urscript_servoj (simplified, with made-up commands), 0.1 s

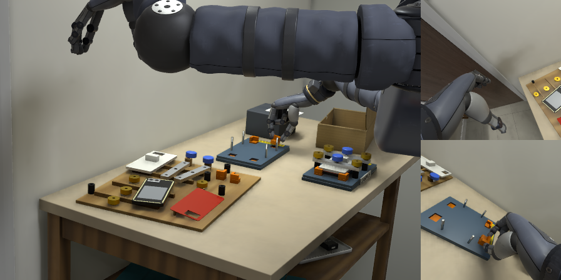R joints 0 44 39 63 68 -62 -42, 428 -676 46, 16 11 -98, 97 -18 14, 8, tips 15 30 124, 16 60 125, 7 45 63, -10 42 56, -22 42 51. L joints 86 13 -67 86 49 -97 62, 611 -4 357, 0 0 -100, -100 0 0, 96, tips 15 12 123, 21 -106 124, 4 -106 125, -13 -107 122, -28 -104 102. Torso joints 751. Base. Camera 72 1142 578, 28 -92 -29, -95 -30 6
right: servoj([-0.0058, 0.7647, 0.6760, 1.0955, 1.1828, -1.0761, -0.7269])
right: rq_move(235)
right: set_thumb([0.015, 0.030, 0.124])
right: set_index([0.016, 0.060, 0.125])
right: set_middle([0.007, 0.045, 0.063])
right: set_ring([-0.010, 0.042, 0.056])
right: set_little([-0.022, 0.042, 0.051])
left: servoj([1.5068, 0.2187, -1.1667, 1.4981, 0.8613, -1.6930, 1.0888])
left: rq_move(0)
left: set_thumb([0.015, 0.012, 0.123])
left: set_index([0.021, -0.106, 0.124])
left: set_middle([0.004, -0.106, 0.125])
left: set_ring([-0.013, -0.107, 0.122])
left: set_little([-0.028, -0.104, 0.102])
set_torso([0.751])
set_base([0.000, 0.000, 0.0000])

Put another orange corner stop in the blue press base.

right: servoj([0.0020, 0.7673, 0.6709, 1.0833, 1.1840, -1.0784, -0.7292])
right: rq_move(255)
right: set_thumb([0.016, 0.040, 0.122])
right: set_index([0.018, 0.050, 0.122])
right: set_ring([-0.010, 0.043, 0.056])
set_base([0.000, 0.000, -0.0002])
